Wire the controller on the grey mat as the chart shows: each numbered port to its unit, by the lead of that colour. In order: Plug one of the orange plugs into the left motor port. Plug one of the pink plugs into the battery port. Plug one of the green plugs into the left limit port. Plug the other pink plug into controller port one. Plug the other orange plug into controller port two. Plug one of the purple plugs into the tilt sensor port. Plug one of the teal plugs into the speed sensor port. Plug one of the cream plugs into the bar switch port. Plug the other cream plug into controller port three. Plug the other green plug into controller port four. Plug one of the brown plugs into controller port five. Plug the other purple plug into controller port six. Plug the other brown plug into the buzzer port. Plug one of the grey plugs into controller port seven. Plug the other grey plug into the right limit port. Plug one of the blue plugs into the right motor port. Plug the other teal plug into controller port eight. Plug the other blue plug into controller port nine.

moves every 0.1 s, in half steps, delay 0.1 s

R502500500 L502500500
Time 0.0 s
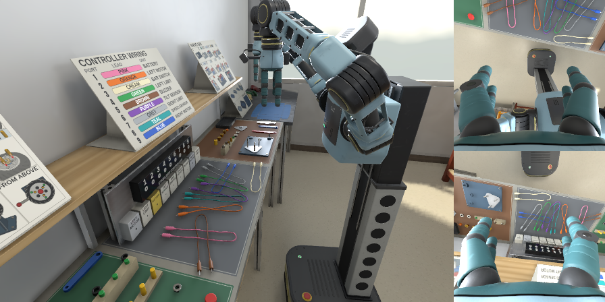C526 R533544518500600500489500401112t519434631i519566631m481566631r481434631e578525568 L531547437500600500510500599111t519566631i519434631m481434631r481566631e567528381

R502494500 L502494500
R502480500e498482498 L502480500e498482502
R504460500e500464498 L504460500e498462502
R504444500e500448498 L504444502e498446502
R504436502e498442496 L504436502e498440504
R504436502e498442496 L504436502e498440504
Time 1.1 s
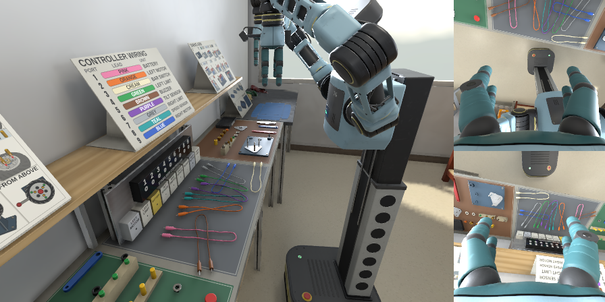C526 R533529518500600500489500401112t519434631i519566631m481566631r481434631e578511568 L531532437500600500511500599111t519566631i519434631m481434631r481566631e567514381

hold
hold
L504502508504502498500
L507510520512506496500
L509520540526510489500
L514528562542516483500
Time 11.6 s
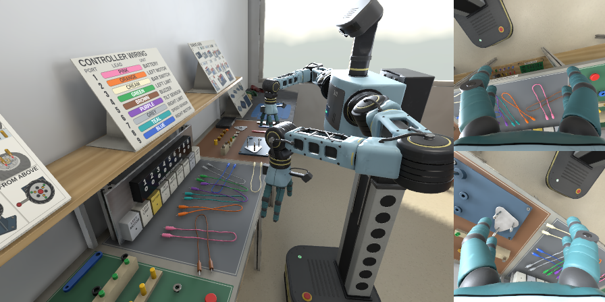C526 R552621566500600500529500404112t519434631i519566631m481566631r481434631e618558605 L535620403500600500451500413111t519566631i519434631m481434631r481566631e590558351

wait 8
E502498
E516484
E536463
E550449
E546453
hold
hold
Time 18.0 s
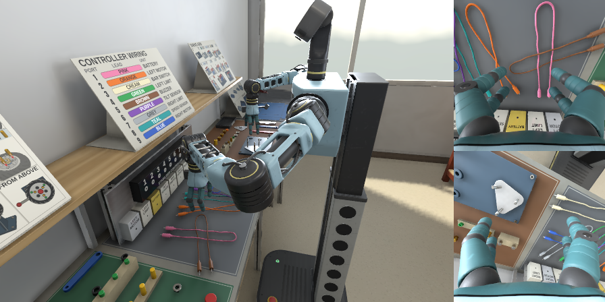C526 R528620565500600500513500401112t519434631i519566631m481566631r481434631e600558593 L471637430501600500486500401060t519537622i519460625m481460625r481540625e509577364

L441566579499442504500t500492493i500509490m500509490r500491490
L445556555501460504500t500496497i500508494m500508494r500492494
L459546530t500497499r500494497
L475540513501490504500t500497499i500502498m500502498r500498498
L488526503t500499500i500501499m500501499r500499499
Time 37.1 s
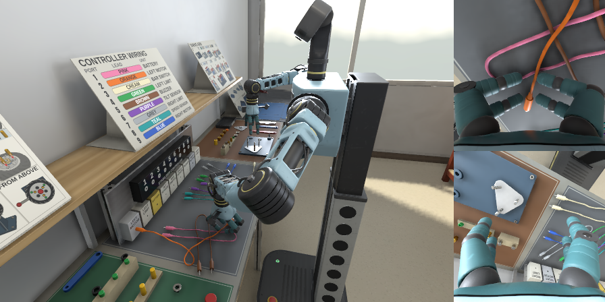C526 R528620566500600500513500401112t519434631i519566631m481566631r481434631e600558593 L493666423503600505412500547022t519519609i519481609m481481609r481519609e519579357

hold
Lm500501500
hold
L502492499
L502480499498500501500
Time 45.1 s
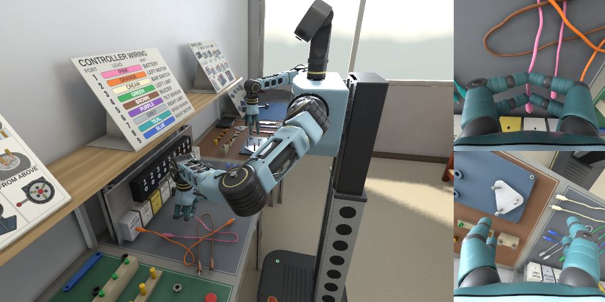C526 R529620565500600500513500401112t519434631i519566631m481566631r481434631e600558593 L459653429496600500478499402000t519505609i519494609m481492609r481507609e507584369

L446516561499508496500t500489491i500516486r500485486
L423518544499504496500m500516486r500484486
L420518533
L429514522
L452510514
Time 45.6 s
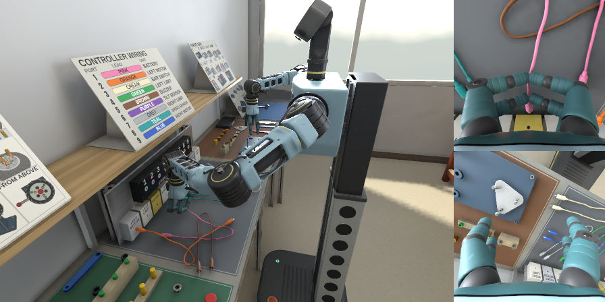C526 R528621566500600500513500401112t519434631i519566631m481566631r481434631e600558593 L449657441501600500472500404000t519505609i519494609m481493609r481507609e499589384

L473504506501500502500
L490502501
hold
hold
hold
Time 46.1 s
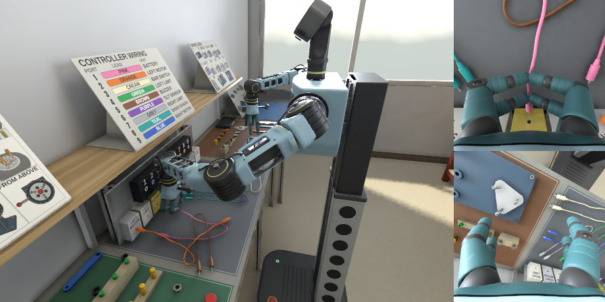C526 R529620566500600500513500401112t519434631i519566631m481566631r481434631e600558593 L443658443500600500472500404000t519505609i519494609m481493609r481507609e497589390

hold
hold
hold
hold
hold
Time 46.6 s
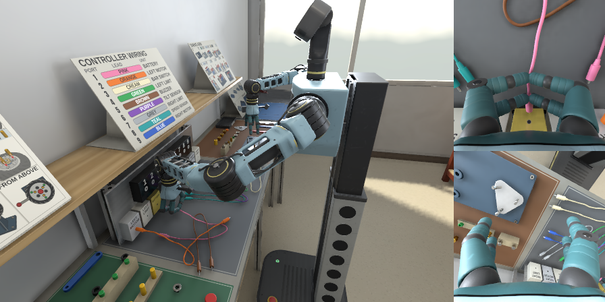C526 R529621566500600500513500401112t519434631i519566631m481566631r481434631e600558593 L443659443500600500472500404000t519505609i519494609m481493609r481507609e497589390

hold
hold
L501498498
L499494498
L498490501
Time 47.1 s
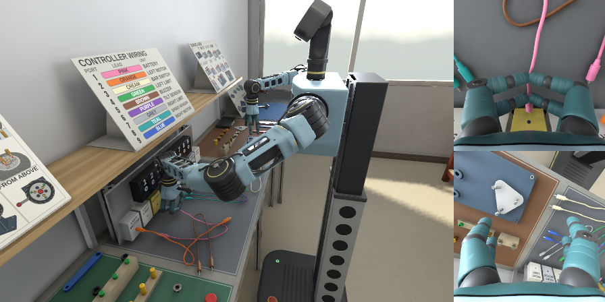C526 R529621566500600500513500401112t519434631i519566631m481566631r481434631e600558593 L443659443500600500472500404000t519505609i519494609m481493609r481507609e497589390

L494486502501500502500
L494484502e493488504
L494486502
L494492502
L492498502
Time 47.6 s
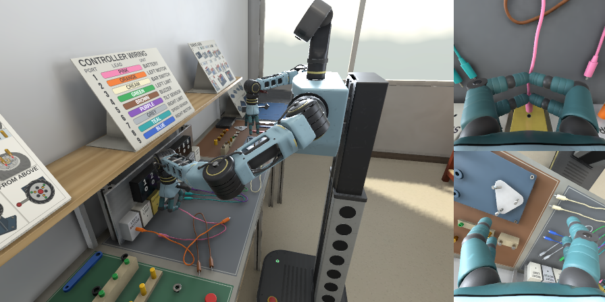C526 R528620566500600500513500401112t519434631i519566631m481566631r481434631e600557593 L442656443499600500472500404000t519505609i519494609m481493609r481507609e496588390

L490504503
L490504503
L490502501
L490498501
L489498499
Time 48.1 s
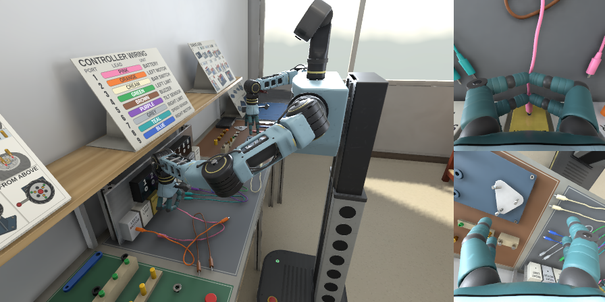C526 R528621566500600500513500401112t519434631i519566631m481566631r481434631e600557593 L440657444500600500472500404000t519505609i519494609m481493609r481507609e495588392

L487500499
L484500502
L482500503
L478498504
L476498505
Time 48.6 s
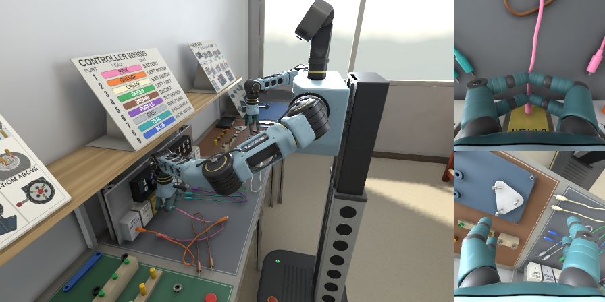C526 R529620565500600500513500401112t519434631i519566631m481566631r481434631e600558593 L438657444500600500472500404000t519505609i519494609m481492609r481507609e495588394

L477498506
L499500498500500500500r500485486
L499500498
L499502498500500500500
hold
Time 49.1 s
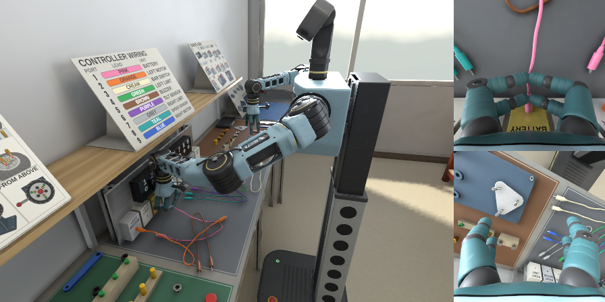C526 R529620566500600500513500401112t519434631i519566631m481566631r481434631e600558593 L437657444499600500472500404000t519505609i519494609m481493609r481507609e494588395

hold
hold
L499498498
L503498497t500494493i500511489m500511489r500489489
L505494496t500505498i500499496m500499496r500501496
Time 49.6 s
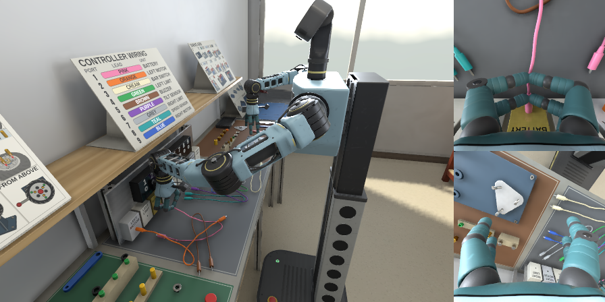C526 R529621566500600500513500401112t519434631i519566631m481566631r481434631e600558593 L437657444499600500472500404000t519505609i519494609m481493609r481507609e494588395

L509488495t500511499i500488499m500489499r500512499
L521478492t500514501i500485501m500486501r500515501
L536472488t500512502i500486502m500487502
L562472483t500506501i500493501m500493501r500507501
L583480477m500498500
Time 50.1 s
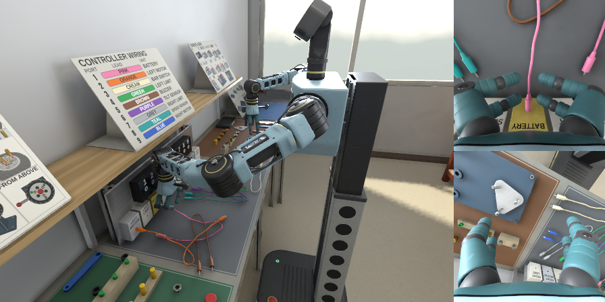C526 R528621566500600500513500401112t519434631i519566631m481566631r481434631e600557593 L441654443499600500472500404024t519520609i519480609m481480609r481520609e495587391

L595486484
L595492498
L583494531501502498500
L570496563501504498500
L559496600
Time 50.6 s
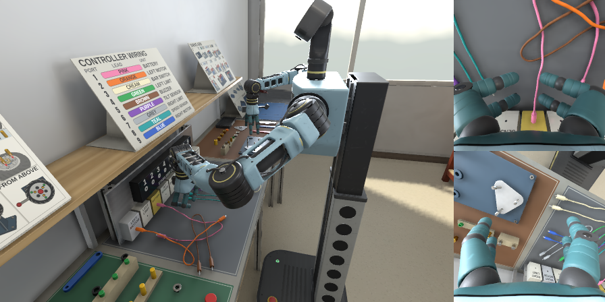C526 R529620565500600500513500401112t519434631i519566631m481566631r481434631e600557593 L458651443498600500472500404026t519521609i519479609m481479609r481522609e501587379

L556494624499506498500
L554492639499506498500e468520600
L553492643500508500500
L553492643500508500500
L553492643
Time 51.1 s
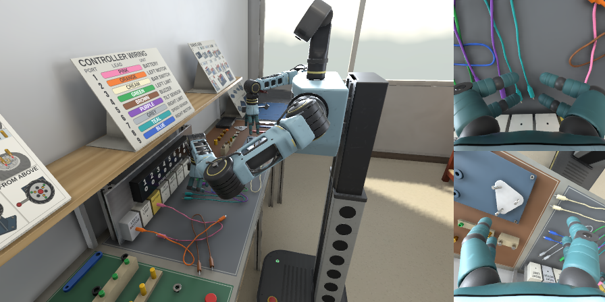C526 R528621566500600500513500401112t519434631i519566631m481566631r481434631e600558593 L468650468500600500468499405026t519521609i519479609m481479609r481522609e496591395

L551492644502506499500
L552492641502506499500
L547492630502506499500
L538494614502506501500
L519498590
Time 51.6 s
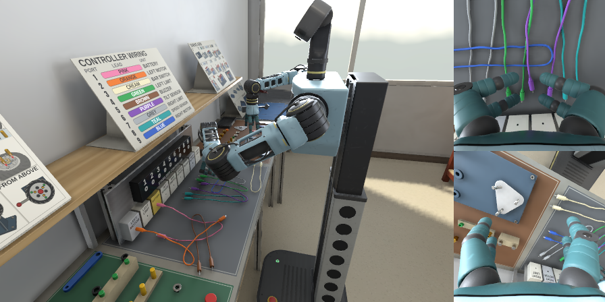C526 R529621566500600500513500401112t519434631i519566631m481566631r481434631e600558593 L478649497501600499464499407026t519521609i519479609m481479609r481522609e495593420

L497504569502504501500
L468512548
L451518532
L455526517
L469528507
